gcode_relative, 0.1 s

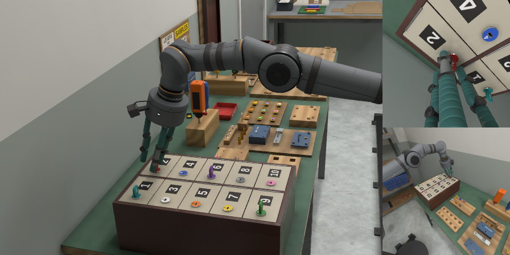R 798 104 165, 33 0 -94, -94 3 -33, 36. Base. Camera 315 1107 755, 31 -85 -41, -95 -32 -6

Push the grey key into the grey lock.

G91 G1 X-2.2 Y-3.4 Z8.8 A-0.1 B0.5 C0.5 S35.7
